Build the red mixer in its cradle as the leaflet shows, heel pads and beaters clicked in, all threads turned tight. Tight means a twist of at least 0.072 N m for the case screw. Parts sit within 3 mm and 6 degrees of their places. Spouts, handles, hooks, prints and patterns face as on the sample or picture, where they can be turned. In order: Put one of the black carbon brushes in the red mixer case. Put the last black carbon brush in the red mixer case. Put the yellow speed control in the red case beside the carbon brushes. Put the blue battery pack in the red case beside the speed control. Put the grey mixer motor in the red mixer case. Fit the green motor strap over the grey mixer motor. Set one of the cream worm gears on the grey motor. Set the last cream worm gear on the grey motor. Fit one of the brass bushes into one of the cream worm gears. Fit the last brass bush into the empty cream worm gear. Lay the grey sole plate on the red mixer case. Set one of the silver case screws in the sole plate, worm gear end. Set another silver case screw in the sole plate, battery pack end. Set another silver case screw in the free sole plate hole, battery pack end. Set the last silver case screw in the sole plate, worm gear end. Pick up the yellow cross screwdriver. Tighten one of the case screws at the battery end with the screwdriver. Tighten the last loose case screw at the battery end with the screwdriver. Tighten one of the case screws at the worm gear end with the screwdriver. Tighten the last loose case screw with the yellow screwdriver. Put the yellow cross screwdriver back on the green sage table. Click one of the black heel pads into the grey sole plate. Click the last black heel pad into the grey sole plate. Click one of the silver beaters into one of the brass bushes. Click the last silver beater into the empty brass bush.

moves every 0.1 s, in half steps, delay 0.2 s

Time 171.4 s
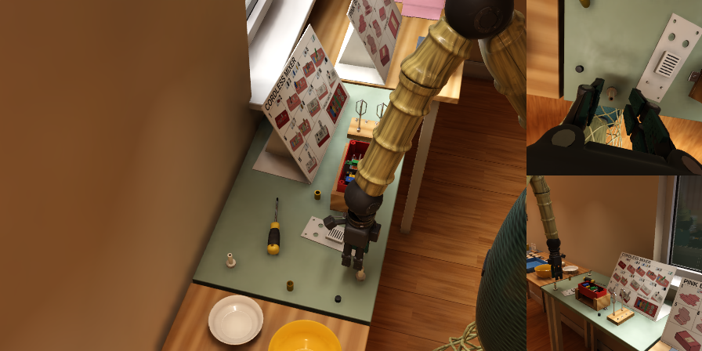C548 R544824473500600501539499592045e584654486

hold
R502500499
hold
R500500500500502500481
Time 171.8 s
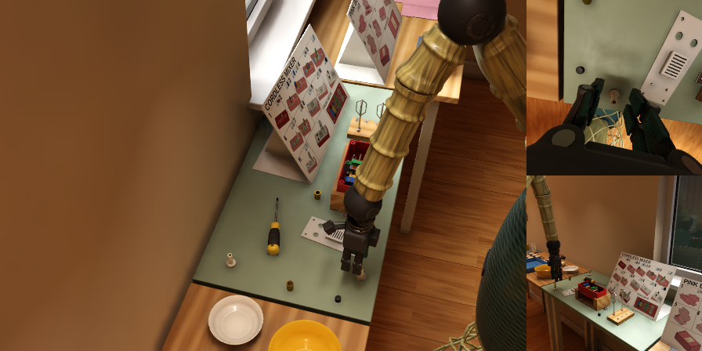C548 R544825472500600500539499592045e583655486

R505506503
R510518505
R510526505
R505528503
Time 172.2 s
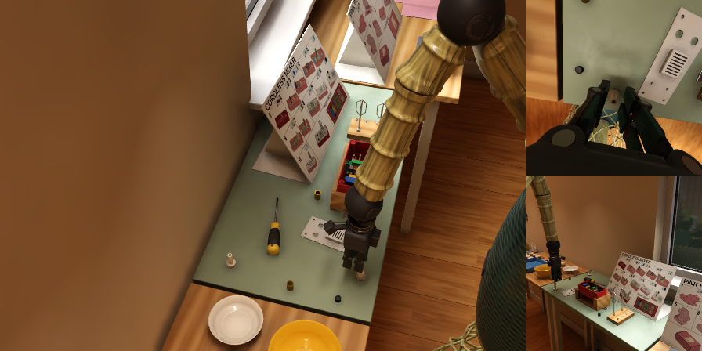C548 R545826473500600500540500592025e583655486

R503524501
R502516499
R500508500
hold
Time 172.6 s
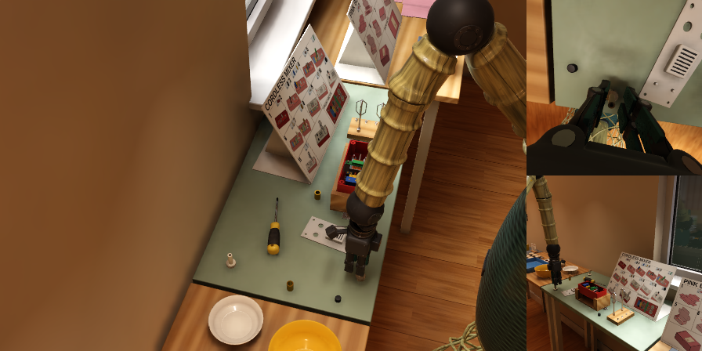C548 R546832473500600500540500592026e578659484

hold
R500500500498500501483
hold
hold
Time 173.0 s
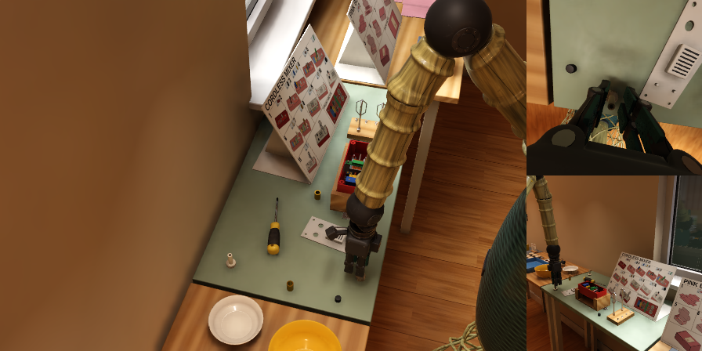C548 R546832473500600500540500592026e577659484

hold
R499494498
R500476500500500500496
R503454508
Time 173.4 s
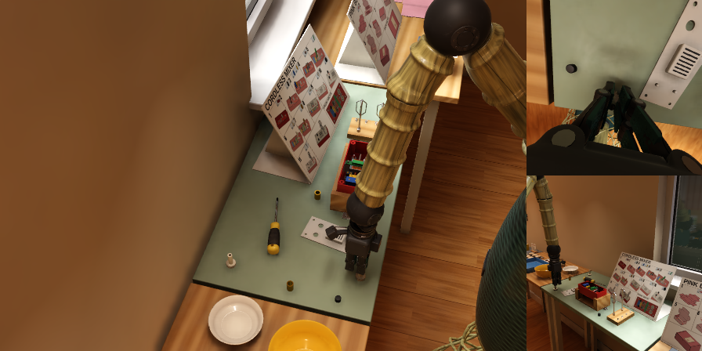C548 R546832473500600499540501592012e577659485

R505432522500502500500e562456543
R506424538e576452559
R509426560502504499500e580458570
R514434580501504497500e579466575
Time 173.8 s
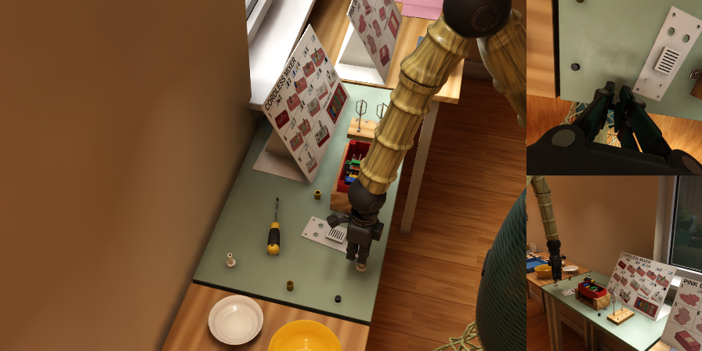C548 R546821476500600500541500591011e586653490

R516444592499504498500e576474576
R515456596500506500500e568482572
R514466601502506499500e562490568
R515472603502506499500e557494565
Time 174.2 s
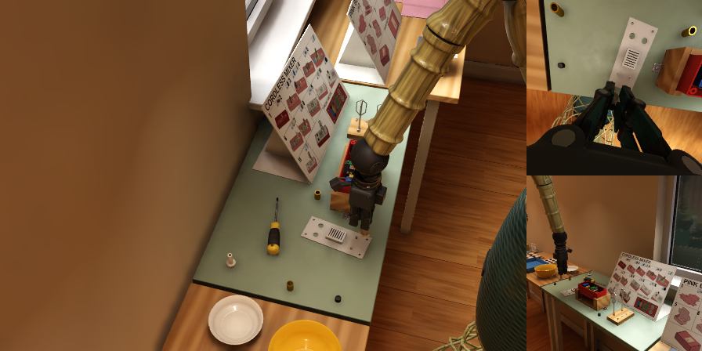C548 R549808494500600499544501590011e603645506

R515478604502504499500e554500562
R516482606502504499500e549502558
R514488607502506499500e544508557
R515492609502506499500e539510555
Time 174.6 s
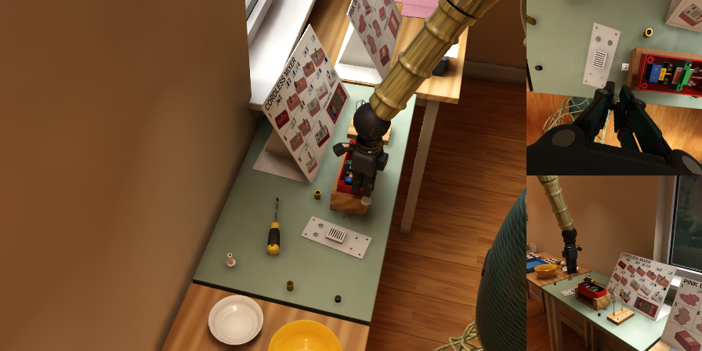C548 R552802516500600499547501588011e617644522

R515498609502506499500e536514551
R515502609e531516551
R516508606504504499500e526520553
R515514604504506499500e519524551
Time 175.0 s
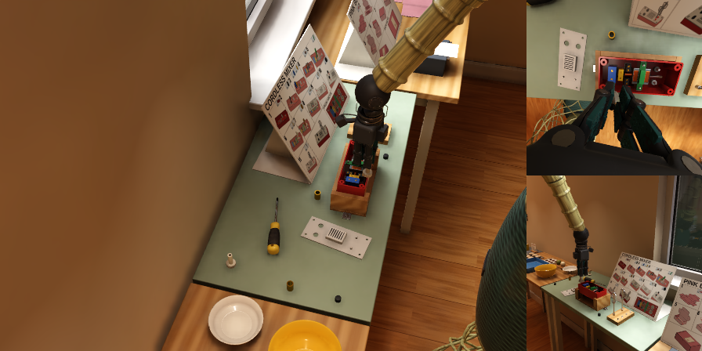C548 R555801542500600499551501586011e629648539

R512524593502506499500
R510534575
R506538544
R502532518
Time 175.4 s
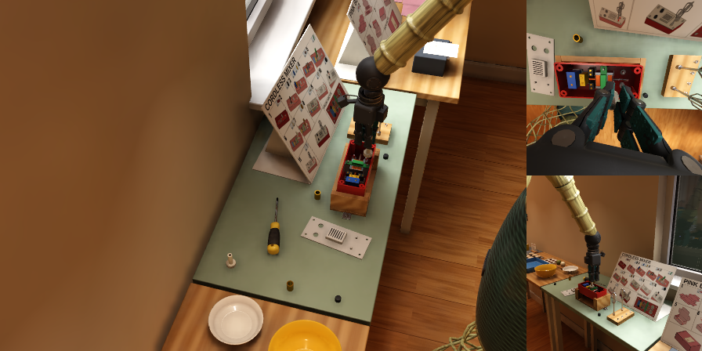C548 R558806561500600499554501584011e632654551

R499518503
hold
hold
hold
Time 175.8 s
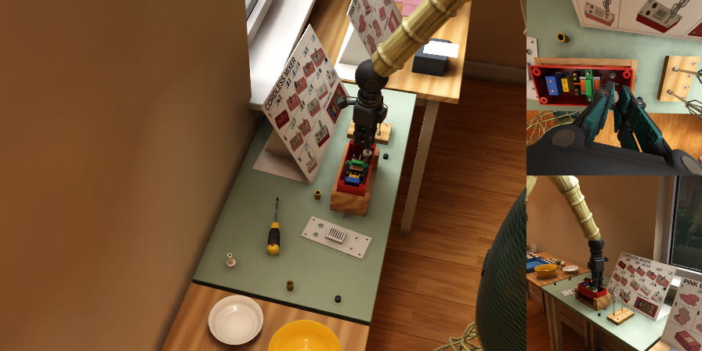C548 R558810564500600500554500584011e629656552

R498500501
R496504501500502500500
R496508499
R497510499
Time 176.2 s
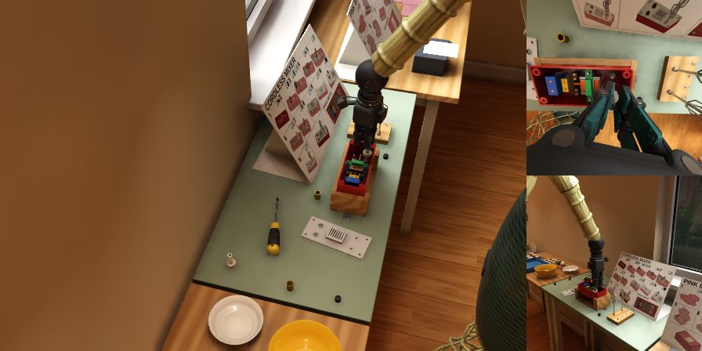C548 R558811564500600500554500584011e628656552

R499510498
R502510499
R500510500
R500512500
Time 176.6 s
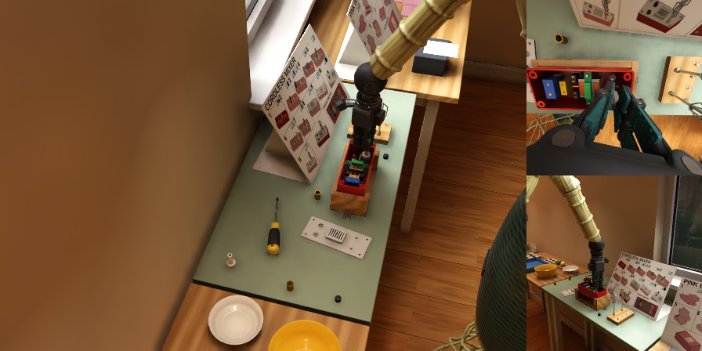C548 R558813564500600500554500584011e626657552

R499512498
R499510498
R500510500
R500510500
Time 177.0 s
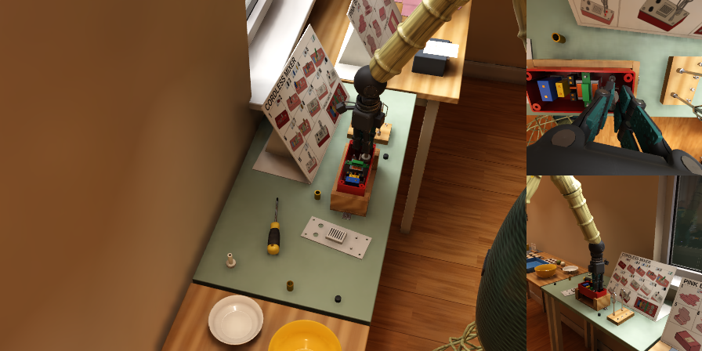C548 R558815564500600500554500584011e624658552

R500510500
R500508500501500502500
hold
hold
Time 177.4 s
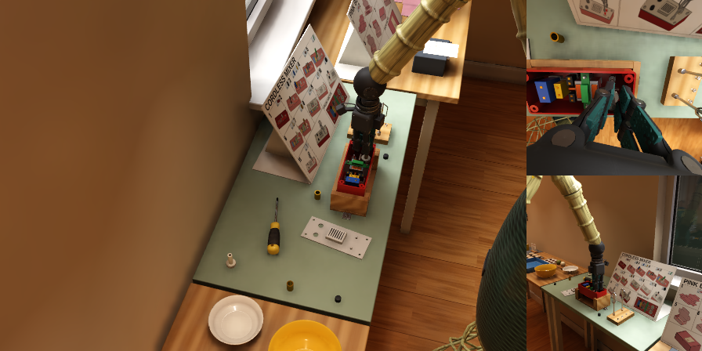C548 R558816564500600500554500584011e623658553

R500504500
R498500501500500500510
R498500501500500500505
hold
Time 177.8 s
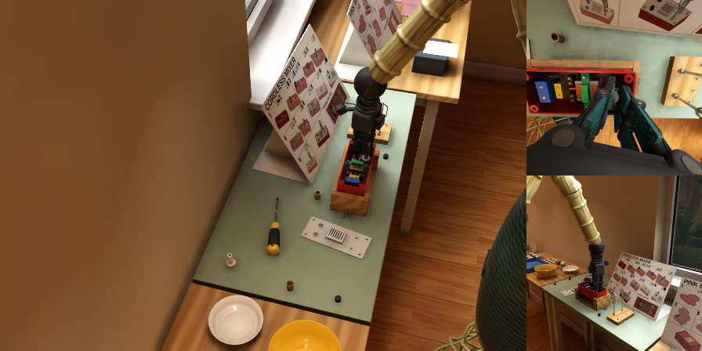C548 R558816564500600500554500584011e623658553

hold
R502494499
R499478498
R494462496
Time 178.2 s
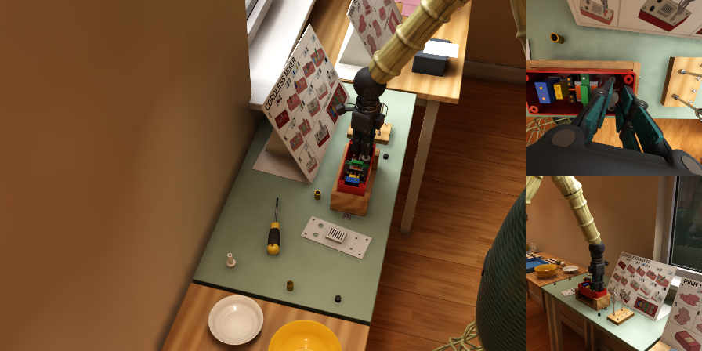C548 R557816564500600500554500584017e623658553

R472462478e508486485
R446470457e477492476
R424482441500502500500e450496468
R413488434500504500528e435500462
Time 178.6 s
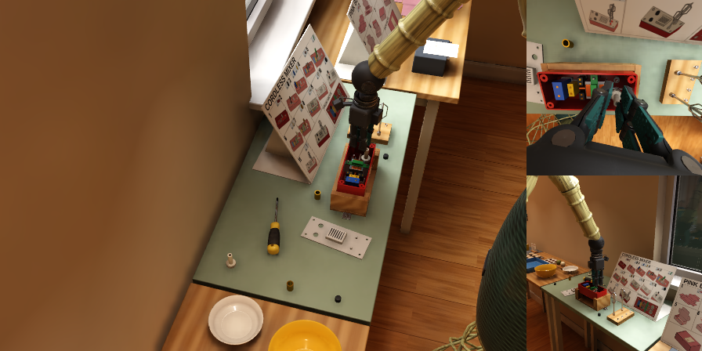C548 R554809561500600500554500584017e626656551

R412494432e431506462
R414496431500502500500e433510463
R412498432
R410500433499502503500
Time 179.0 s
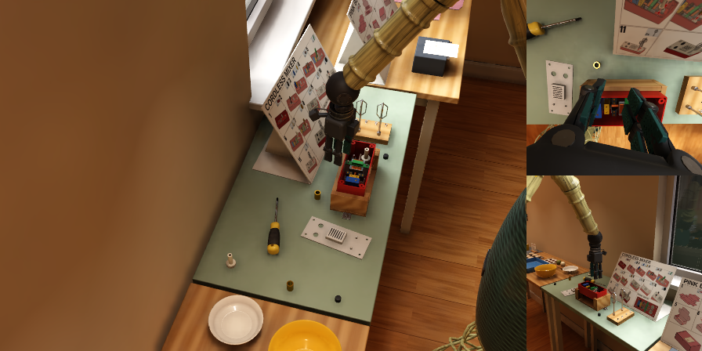C548 R536807547500600500556500583045e613656542

R410502433499502503500
R412502432
R412504432500502500500
R412506432500504500500e434528461
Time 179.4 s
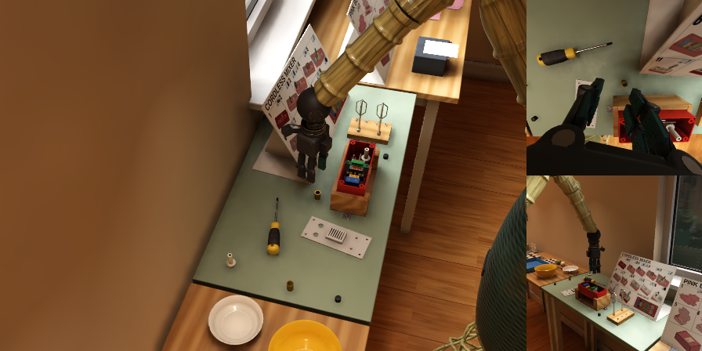C548 R517807533500600500557500582045e598659533

R410508433
R411510435499502503500
R413512434499502503500
R412512432499502503500
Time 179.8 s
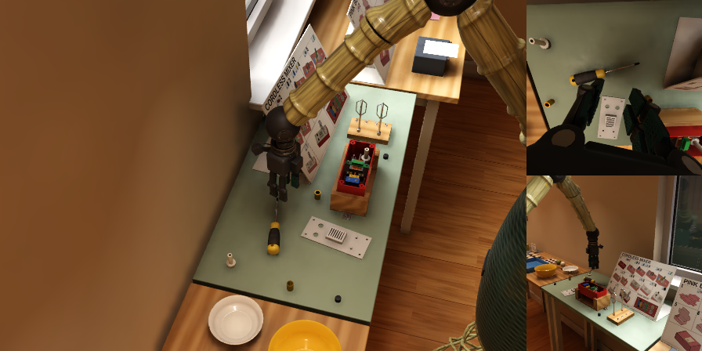C548 R498809518501600500559499581045e584664524

R412516432501502502500
R413520434501504502500e439548455
R413526434
R416530437
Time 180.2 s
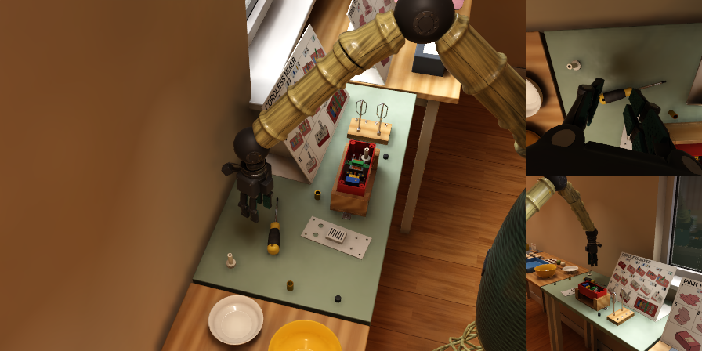C548 R479812503501600500560499580045e570673513

R427536444501502502500
R438542453
R460542469
R480538483
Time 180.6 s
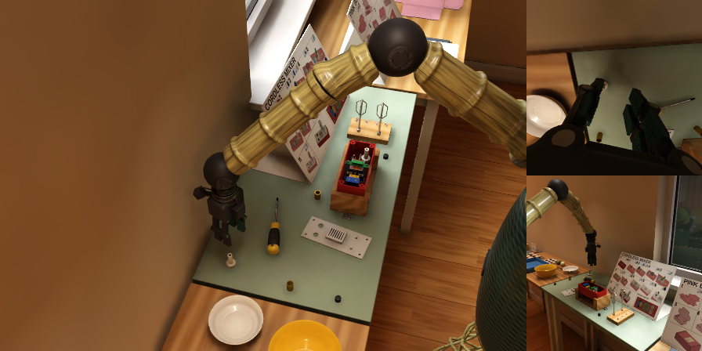C548 R462819490501600500562499579045e557685503

R492522496498502501500
hold
hold
hold
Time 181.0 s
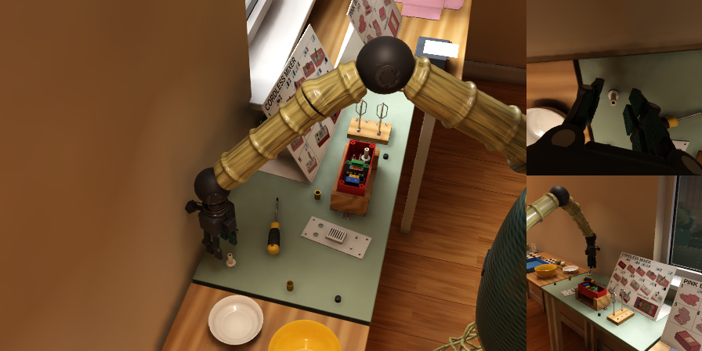C548 R458825487501600500563500578045e551693500

hold
R506510500501500502481
R515520499
R514528498
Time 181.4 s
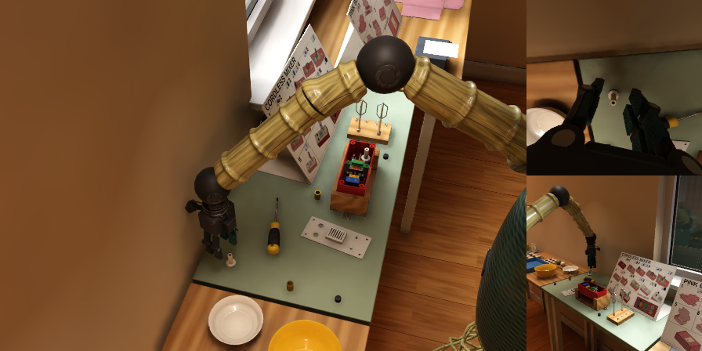C548 R458825487500600500563500578045e551693500

R506528498
R502524499
R500516500502500499500
hold
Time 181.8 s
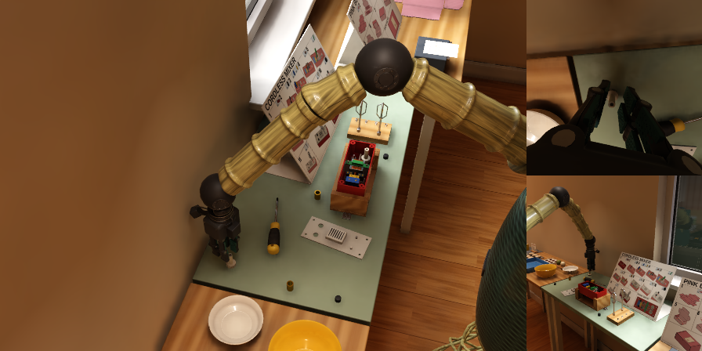C548 R460831487500600500563500578026e550694500

hold
R500498500500500500483
hold
hold
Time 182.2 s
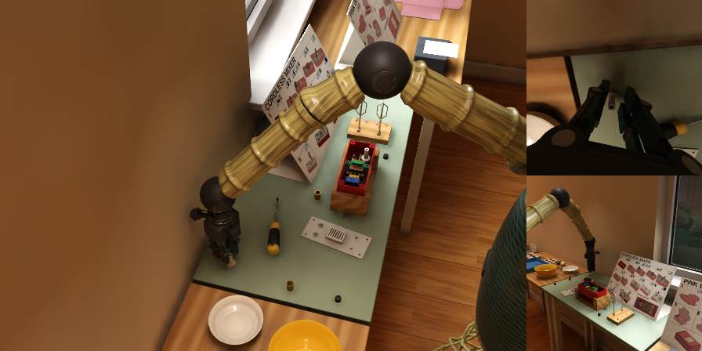C548 R460832487500600501563499578026e550696499

hold
R502496499
R503480501500500500496e510488511
R506460506e518474515
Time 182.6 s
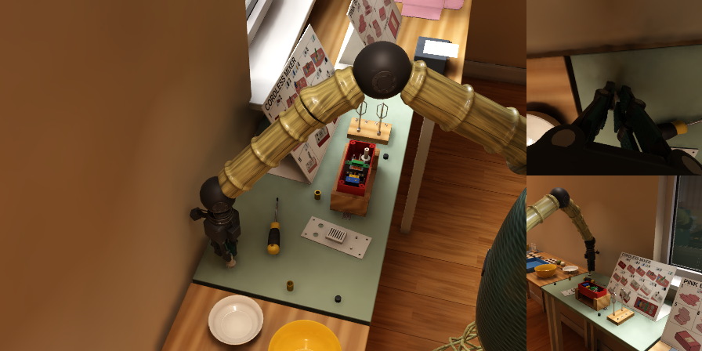C548 R460832487500600501563500578011e550696499

R521442518500498500500
R538434532
R554436548
R566446560499498498500
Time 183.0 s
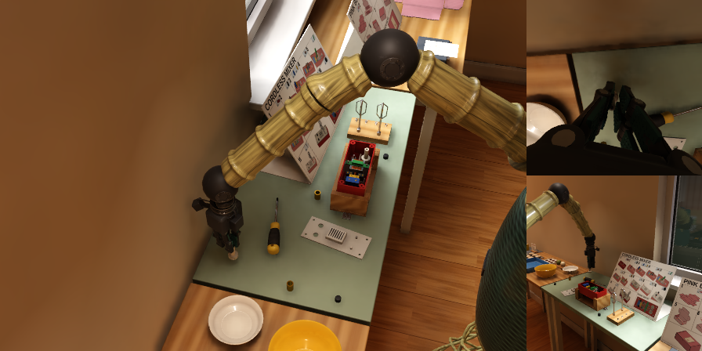C548 R463823489499600501562500579011e553690501

R573458567
R577464567499498498500
R579470569e562456555
R580476570499498498500
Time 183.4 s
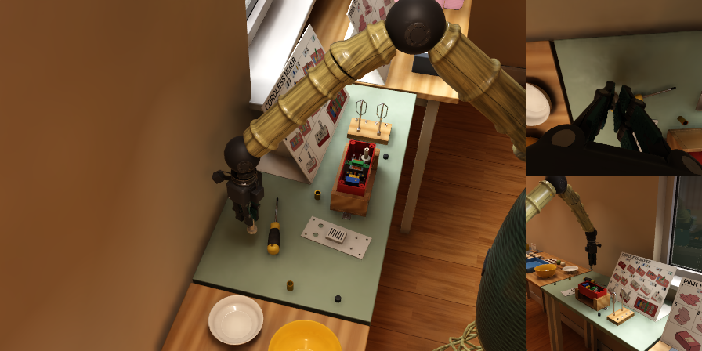C548 R477812502499600500561500579011e565676509

R581482572499496498500
R580482570
R579484569
R580486570501498497500
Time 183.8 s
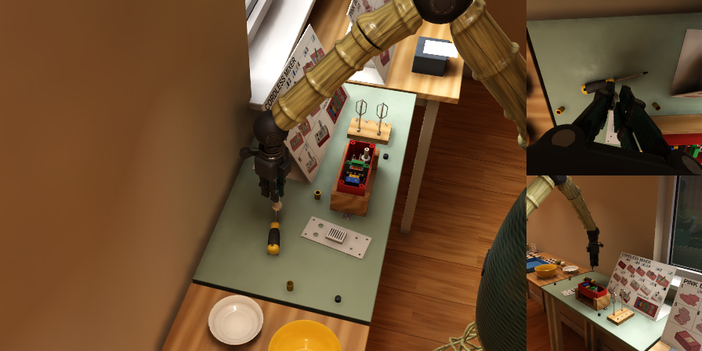C548 R494807518499600500559501581011e579667521

R581490572501496497500e565478550
R581492572
R583496572500498500500
R580496570500498500500
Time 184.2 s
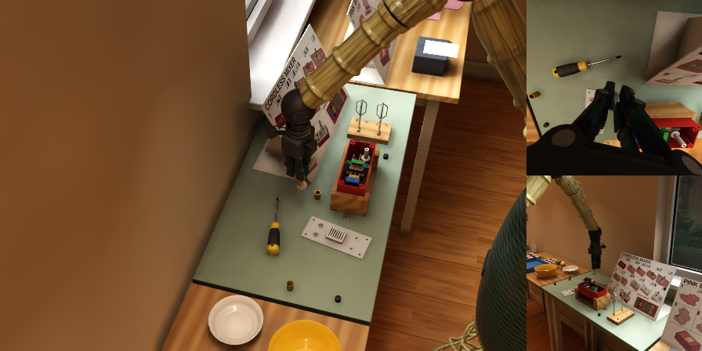C548 R514805535500600500557500582011e597660534

R580496570
R580500570501496497500e564492542
R582502570e565496544
R580506570
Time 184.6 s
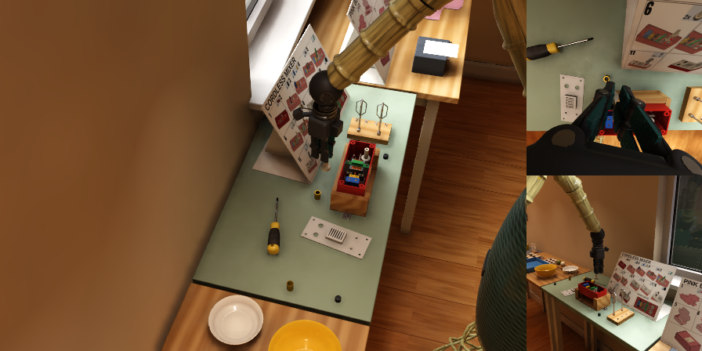C548 R529804548499600500556501583011e608657541

R574510564500498500500
R564516555
R542522537501498497500
R521526518
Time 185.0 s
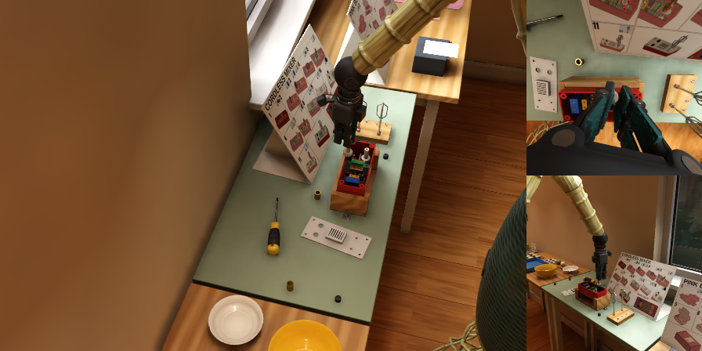C548 R547807564499600499554501584011e624657552

R506518504
hold
hold
hold
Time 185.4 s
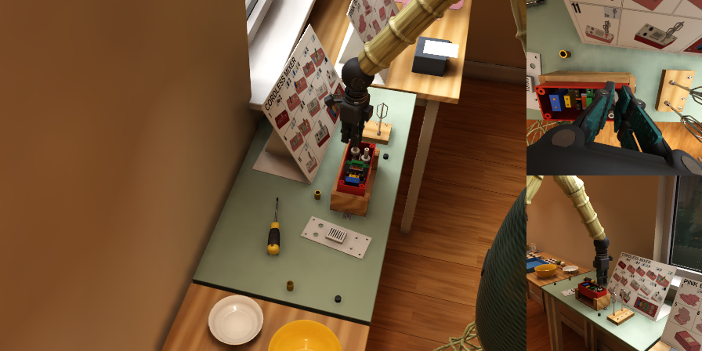C548 R549810567500600500554500584011e624659554

hold
R497500499
hold
hold
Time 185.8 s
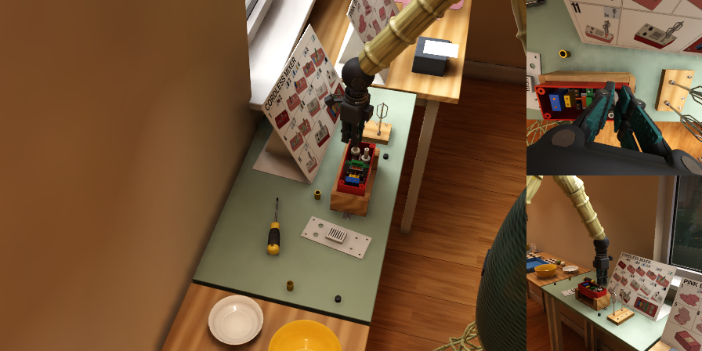C548 R549810567500600500554500584011e623659553

hold
R497504499
R497508499
R497510499501500502500
R499510498
R500510500
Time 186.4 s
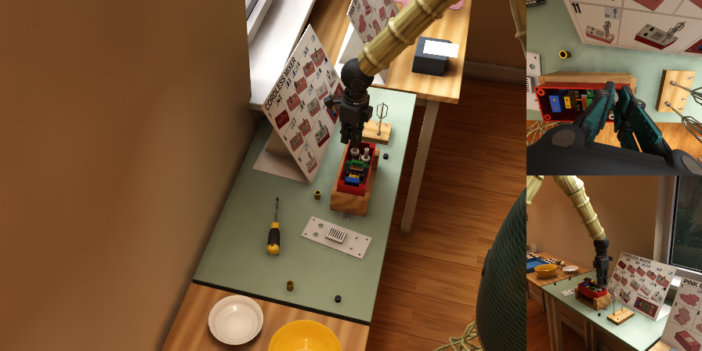C548 R549811567500600500554500584011e622659553

R500510500
R500510500
R499512498
R499510498e493506504
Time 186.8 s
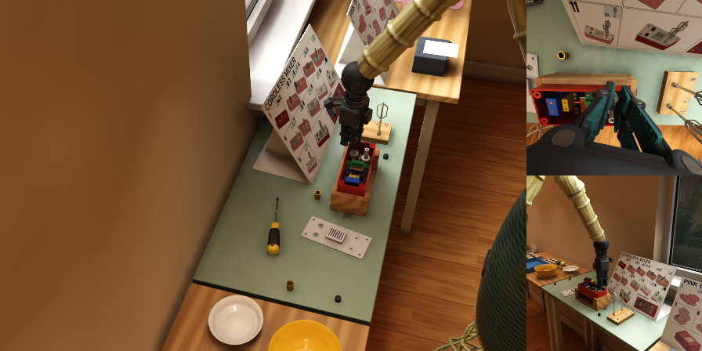C548 R549813567499600500554500584011e621660554

R499510498e496506506
R500510500e495506504
R502510499e494506502
Re494504502
